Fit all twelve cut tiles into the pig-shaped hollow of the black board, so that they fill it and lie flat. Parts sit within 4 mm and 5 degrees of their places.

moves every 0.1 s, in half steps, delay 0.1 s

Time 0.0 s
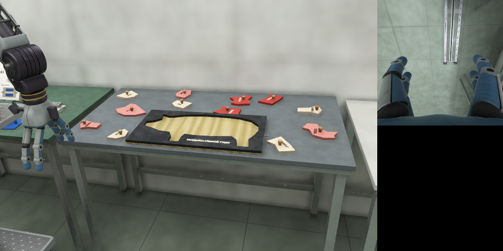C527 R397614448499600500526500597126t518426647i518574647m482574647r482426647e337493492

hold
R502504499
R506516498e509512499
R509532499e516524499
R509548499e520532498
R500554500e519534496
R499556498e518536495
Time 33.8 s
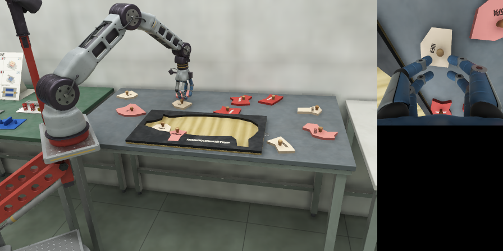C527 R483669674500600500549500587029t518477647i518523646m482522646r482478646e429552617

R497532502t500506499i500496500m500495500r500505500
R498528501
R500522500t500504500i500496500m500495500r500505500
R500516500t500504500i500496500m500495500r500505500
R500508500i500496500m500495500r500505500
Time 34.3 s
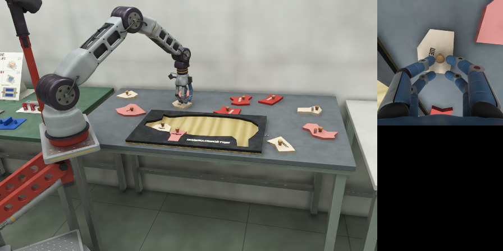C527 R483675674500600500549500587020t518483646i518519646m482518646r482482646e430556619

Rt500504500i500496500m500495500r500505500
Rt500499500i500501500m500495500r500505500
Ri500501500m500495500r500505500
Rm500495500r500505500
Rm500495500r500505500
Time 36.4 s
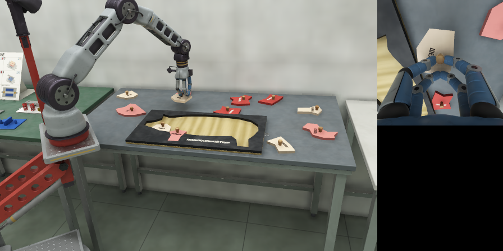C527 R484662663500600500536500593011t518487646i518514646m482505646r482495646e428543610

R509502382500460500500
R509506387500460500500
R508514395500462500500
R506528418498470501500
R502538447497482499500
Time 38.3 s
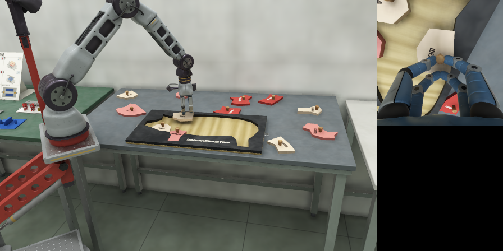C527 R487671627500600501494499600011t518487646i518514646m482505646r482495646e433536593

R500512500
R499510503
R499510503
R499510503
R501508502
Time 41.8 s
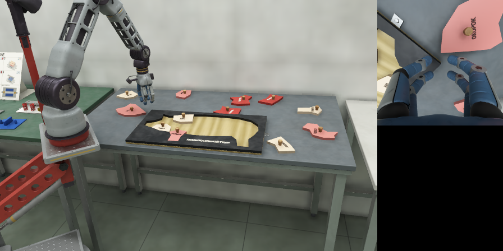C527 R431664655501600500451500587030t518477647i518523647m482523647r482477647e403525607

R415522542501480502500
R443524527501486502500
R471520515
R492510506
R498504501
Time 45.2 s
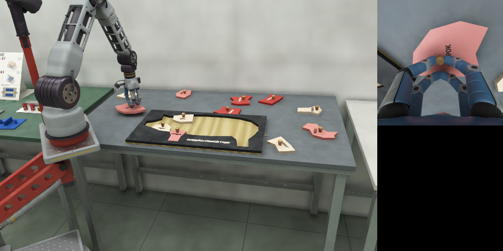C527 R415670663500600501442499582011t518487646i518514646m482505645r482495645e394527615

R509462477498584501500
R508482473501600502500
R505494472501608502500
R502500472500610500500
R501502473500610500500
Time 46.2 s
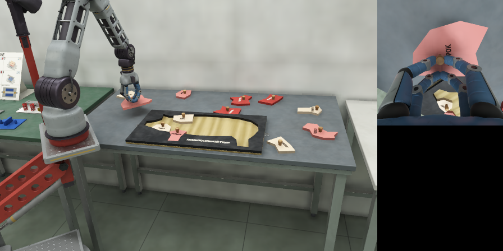C527 R416661651501600500587499550011t518487646i518514646m482505645r482495645e392519604

R488500489501610502500
R487498492501610502500
R488500494500610500500
R491498497500610500500
R493500500500610500500
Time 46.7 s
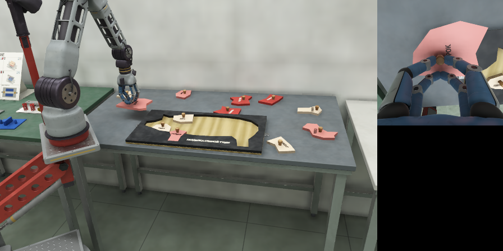C527 R413661648500600499591499458011t518487646i518514646m482505645r482495645e391518603

R494498502500610500500
R498500504500608500500
R501500504500608500500
R503500505501596502500
R502498503501578502500
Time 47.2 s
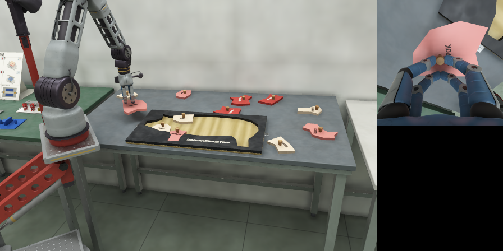C527 R412661649500600499519499402011t518487646i518514646m482505645r482495645e391518603

R502498503500552500500
R501500502500526500500
hold
hold
hold
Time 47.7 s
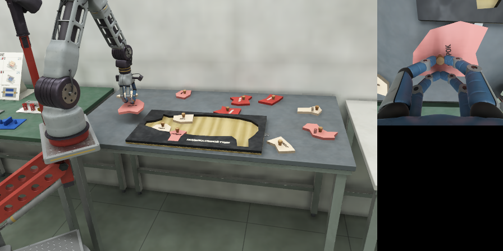C527 R413661649499600500479499402011t518487646i518514646m482505645r482495645e391518604

hold
B503498499
B509493497
B517486495
B524480494
B531475492
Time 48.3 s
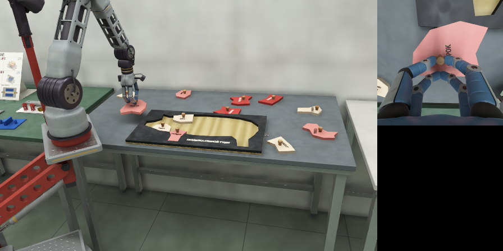C527 R417661648499600500479499402011t518487646i518514646m482505645r482495645e395518602

B537470491
B543465489
R500498500 B548462488
B552459486
B555457485
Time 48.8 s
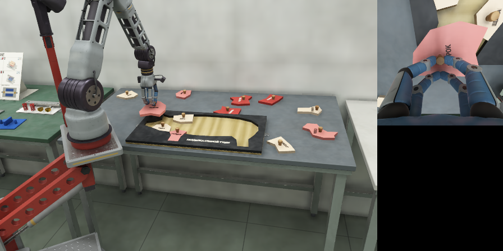C527 R445661637499600500475499403011t518487646i518514646m482505645r482495645e422518593

B558456485
B561456485
B562455485
B562456485
B561458485
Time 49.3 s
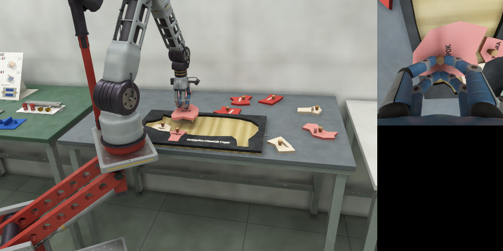C527 R487661622499600500470499404011t518487646i518514646m482505645r482495645e461518578

B558461485
B555463486
B552467487
B547470489
B541474490
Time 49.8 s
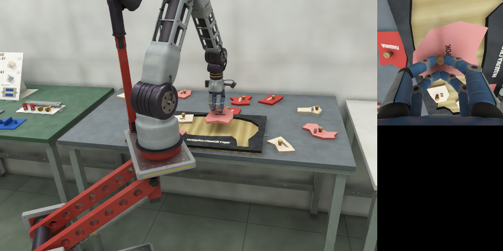C527 R523661608499600500466499406011t518487646i518514646m482505645r482495645e498518564

B535479492
R501500502497500499500 B528484493
B520488495
B512493497
R498500501
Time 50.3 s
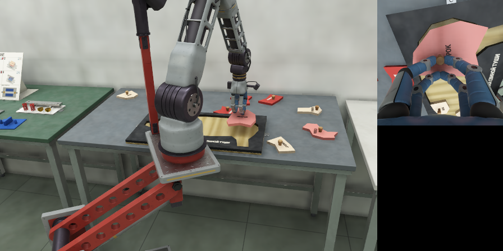C527 R548661598499600499463498407011t518487646i518514646m482505645r482495645e519519557

hold
hold
hold
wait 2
R500500500
R502508499
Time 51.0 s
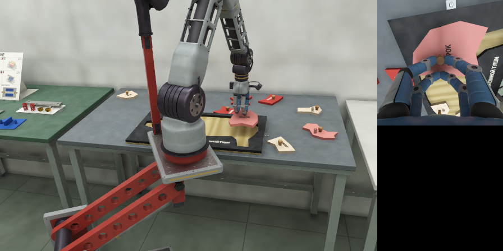C527 R549661598499600499463499407011t518487646i518514646m482505645r482495645e520519557

R502520499
R502532499
R500538500
R501530502
R500518500
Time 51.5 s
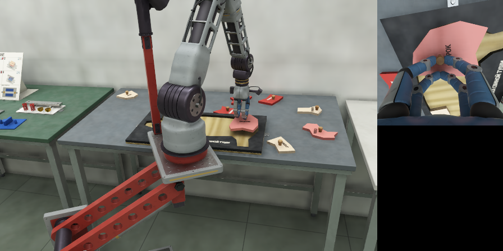C527 R550668597499600499463498407011t518487646i518514646m482505645r482495645e523522560

R500506500
hold
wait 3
R501500502499502503500
R502500503498502504500
R503504505496502505500
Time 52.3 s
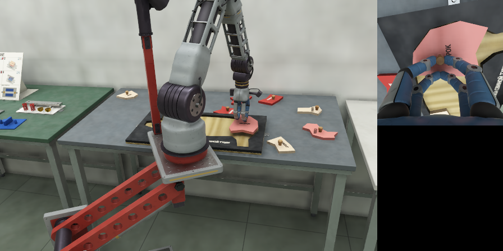C527 R550669598499600499463499407011t518487646i518514646m482505645r482495645e524523562

R502508503
R501510502
R500510500
R500512500
R502512499
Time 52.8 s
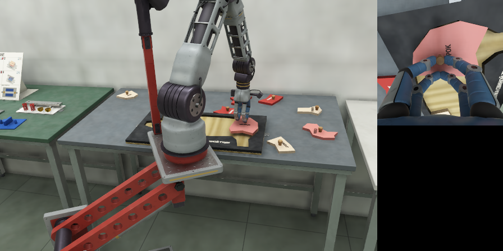C527 R550671598496600497462496408011t518487646i518514646m482505645r482495645e526525564

R503510501
R504510502
R504508502
hold
hold
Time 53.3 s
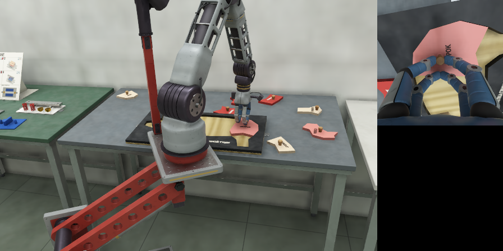C527 R551674598496600497462496408011t518487645i518514646m482505645r482495645e528527565

hold
R500502500t500513495i500480492m500482491r500518491
Rt500502499i500496499m500497499r500503499
Rt500499500i500501500m500501500r500499500
hold
Rt500499499m500500499r500500499
Rt500499500i500500499m500500499r500500499
Rt500498500i500502500m500502500r500498500
Rt500498500i500502500
R500496500t500498500i500502500m500502500r500498500
R500488500t500494500i500506500m500509500r500491500
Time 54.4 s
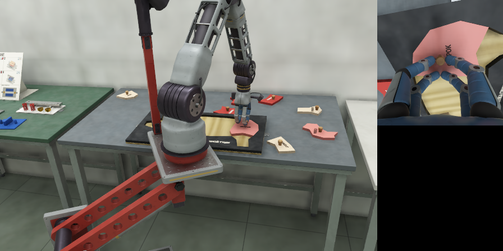C527 R551674598496600497462496408019t518483645i518518646m482509645r482491646e528527565

R500472500t500494501m500512501r500487501
R501454502i500504500m500511501
R506448508500496500500t500499501i500500501m500507501r500493501
R518460526500488500500
R531480549500478500500i500499500
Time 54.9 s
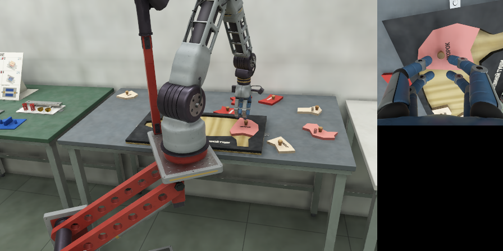C527 R551665599496600497463496407030t518477647i518523647m482521646r482479647e524523561

R548492574501468497500
R560498590501462497500
R566500600502460499500
R568502599502458499500
R568500599503458498500
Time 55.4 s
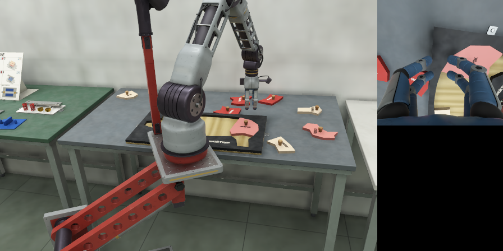C527 R565664620498600497492497400029t518478647i518522646m482522647r482478647e528529568

R568500599503458498500
R569500600502458499500
R571500599502458499500
R571500599503458498500
R571500599504458499500
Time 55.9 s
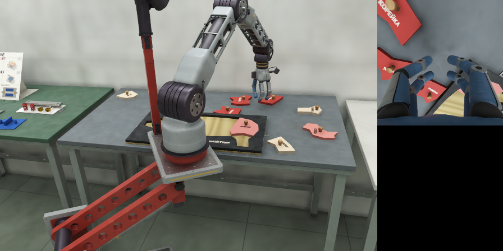C527 R582664645500600498529498404029t518478647i518522646m482522647r482478647e537546581

R571506599504458499500
R566512593503462498500
R554522575503468498500
R537524554502478499500
R522520528
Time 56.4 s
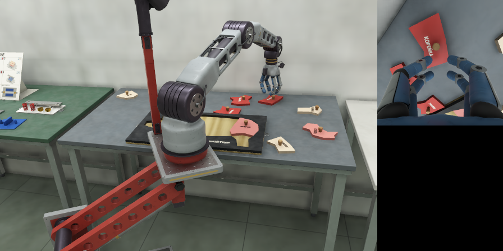C527 R598667666500600500558500419029t518478647i518522646m482522647r482478647e545573592

R508512512502496499500
hold
hold
hold
hold
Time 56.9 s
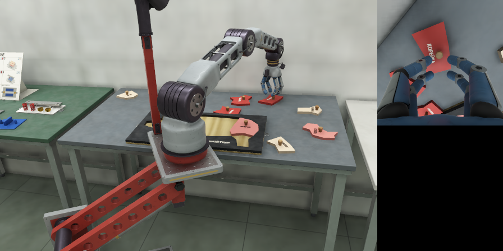C527 R600670669500600500561500420029t518478647i518522646m482522647r482478647e547582594

hold
R499508503
R499518503t500502500i500499500m500498500r500502500
R499530503t500505500i500496500m500495500r500505500
R500532500t500505500r500505500
R500528500t500505500i500496500m500495500r500505500
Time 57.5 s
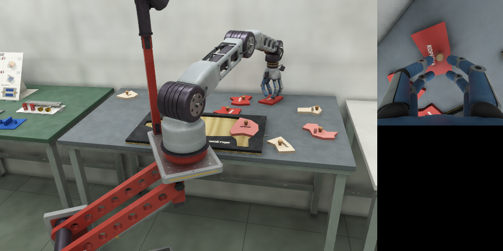C527 R600673669500600500560500420023t518481647i518520646m482519647r482481647e547584595

R500518500t500505500i500496500m500495500r500505500
Rt500505500i500496500m500495500r500505500
Rt500505500i500496500m500495500r500505500
Rt500500499i500501500m500495500r500505500
Rt500499499m500495500r500505500
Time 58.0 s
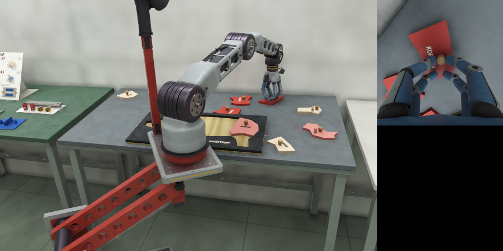C527 R600677669500600500560500420015t518487647i518517647m482512647r482488647e547586595

Rm500495500r500506500
Ri500499500m500495500r500506500
Rt500504499i500494498m500495498r500506497
Rt500513495i500481493m500483491r500517491
Rt500520491i500471486m500473483r500527483
Rt500522489i500469483m500471481r500529481
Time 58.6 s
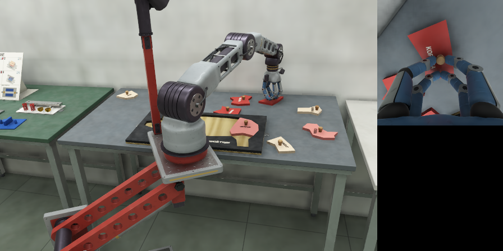C527 R600677669500600500560500420014t518486646i518516646m482507647r482494646e547586595

hold
Ri500469484m500471482
hold
R500496500
R500486500
R496466498500498500500
R490438492500492500500
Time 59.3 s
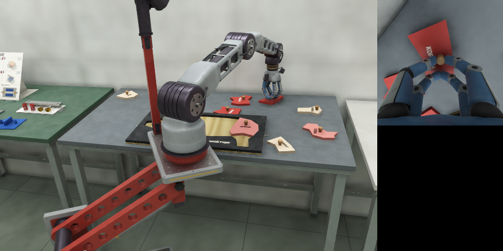C527 R600675669500600500560500420011t518488646i518515646m482505645r482496645e547585595

R469428480500478500500
R439436462500458500500
R414458445500442500500
R401478437500432500500
R394496435500428500500
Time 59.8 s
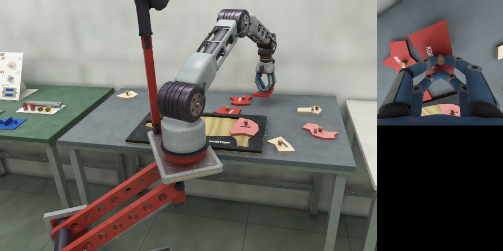C527 R589662662501600501579500438011t518488646i518515646m482505645r482496645e540561589

R393502433498426501500
R394500435498426501500
R396502438498424501500
R395500439500424500500
R394500442500426500500
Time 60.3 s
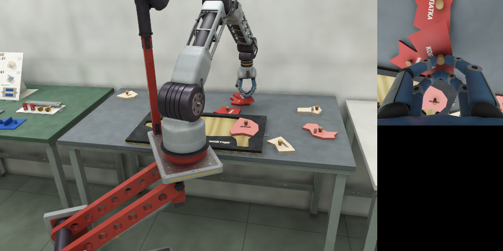C527 R560661645500600501600500505011t518488646i518515646m482505645r482496645e527539581

R394500442498426501500
R394502445498426501500
R395500446498426501500
R393500447500426500500
R397506452500428500500
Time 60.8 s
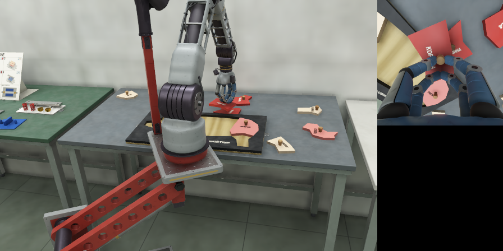C527 R536661632500600501581500559011t518488646i518515646m482505645r482496645e513527573

R402516456498434501500
R423526466498448501500
R452536477498466501500
R478536489500484500500
R492528496
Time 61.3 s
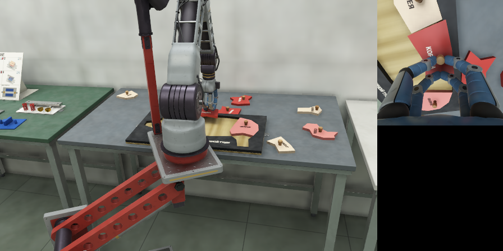C527 R515666622499600500542500591011t518488646i518515646m482505645r482496645e503523572

R497512499
hold
hold
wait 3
R501500502498498501500
R503502501498498504500
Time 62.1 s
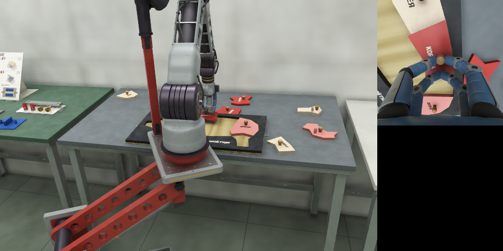C527 R514669621499600500540500591011t518488646i518515646m482505645r482496645e503525574

R503506501498500504500
R502508499
R500510500
R500510500
R498512501
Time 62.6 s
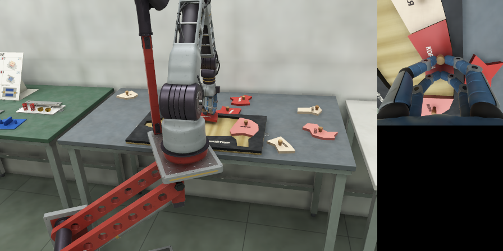C527 R514671621498600499540502592011t518488646i518515646m482505645r482496645e504526576

R498512501
R498512504
R498510504
R498508504
hold
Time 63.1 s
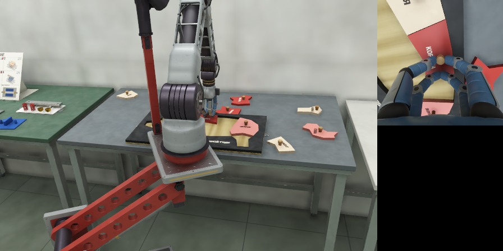C527 R514674622498600499540502592011t518488646i518515646m482505645r482496645e504528578

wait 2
Rt500514494i500481492m500482490r500518490
R500502500t500502499i500496499m500497499r500503499
Rt500499500i500501500m500501500r500499500
hold
Rt500499500
Ri500501500m500500499r500500499
Rt500497500i500503500m500503500r500497500
Rt500497500
Rm500503500r500497500
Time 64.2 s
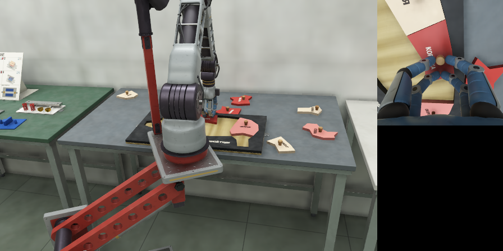C527 R514675622497600499540502592019t518484646i518519646m482509646r482492646e504529578

Rm500506500r500494500
R500496500t500499500i500501500m500508500r500491500
R500488500t500495500i500505500m500510501r500489501
R503472501500498500500t500496500m500508501r500491501
R508454504499492498500i500503500
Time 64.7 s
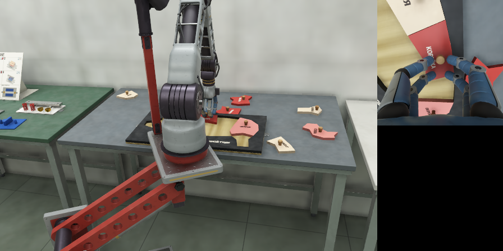C527 R514673622497600499540502592027t518479646i518522646m482519646r482481646e504528578

R519448514499476498500i500499500
R537462533499450498500
R555480547502428499500m500501500
R566494557502412499500
R570498559502404499500
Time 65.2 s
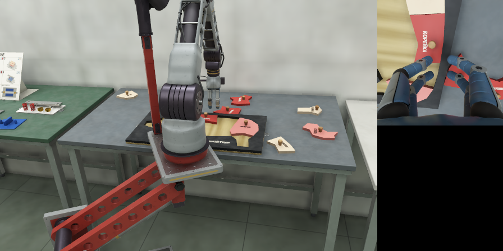C527 R522664629499600499503501600028t518478646i518522646m482522647r482478647e506525574

R569500562501402497500
R564500558502404496500
R557504555502410499500
R548512545502424499500
R532522529502450499500
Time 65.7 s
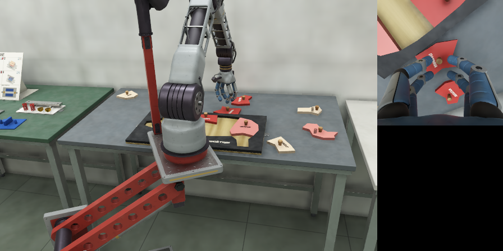C527 R538665644500600499429500571028t518478646i518522646m482522647r482478647e514533581

R514526513502474499500
R503520505502490499500
R501512502
R500504500500500500500
R500502500
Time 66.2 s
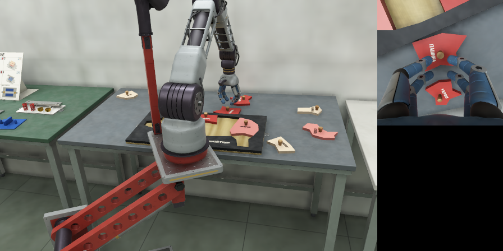C527 R541669646501600500418500557028t518478646i518522646m482522647r482478647e517538584

hold
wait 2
R500508500
R500518500t500501500i500499500m500498500r500502500
R500528500t500505500i500496500m500495500r500505500
R500532500r500505500
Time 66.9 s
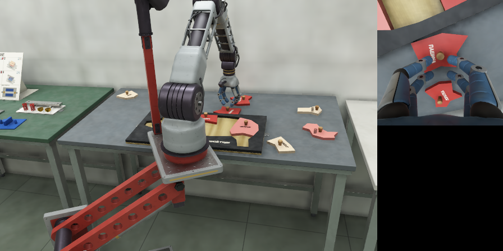C527 R541672646500600500418500557027t518479646i518522646m482522647r482479647e517539585

R501526502t500505500i500496500m500495500r500505500
R501518502t500505500i500496500m500495500r500505500
R500508500t500505500i500496500m500495500r500505500
Rt500505500i500496500m500495500r500505500
Rt500499500i500501500m500495500r500505500
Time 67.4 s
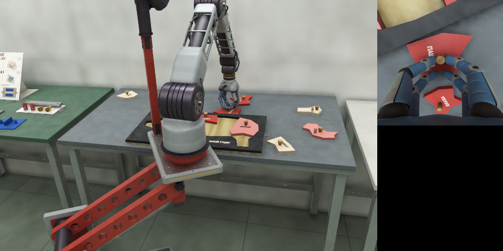C527 R541676647500600500418500557015t518486647i518517646m482515647r482486647e518543588

Rm500495500r500505500
Rm500495500r500505500
Rm500495500r500506500
Rt500501500i500499500m500499500r500501500
Rt500510496i500486495m500488494r500512494
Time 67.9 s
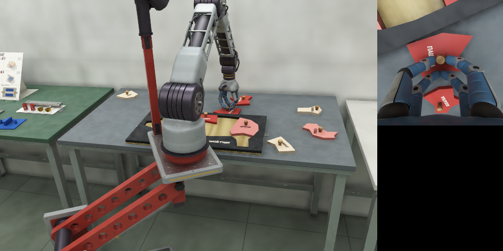C527 R541676646500600500418500557016t518485647i518517647m482508647r482493647e518543588

Rt500502500i500499500m500497499r500503499
Rt500504499i500495499m500494498r500507498
Rt500512495i500483493m500482491r500518491
Rt500520490i500471485m500471482r500529482
Rt500521488i500469483m500469480r500531479
R500494500t500521489r500531480
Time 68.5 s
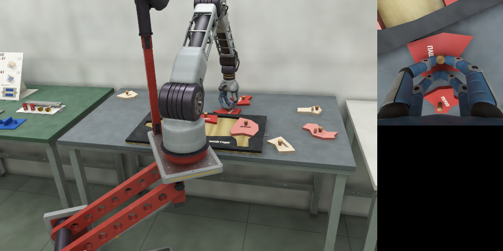C527 R541676646500600500418500557011t518488646i518515646m482505646r482495646e518543588

R500486500
R498466494500502500500
R497442485500508500500
R494428463500524500500
R490438429500546500500
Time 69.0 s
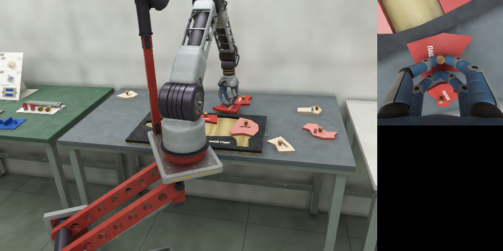C527 R541668645501600500420500560011t518488646i518515646m482505646r482496646e517538584

R484462397500566500500
R482484379500576500500
R479496371500582500500
R477500368501582502500
R474500367501582502500
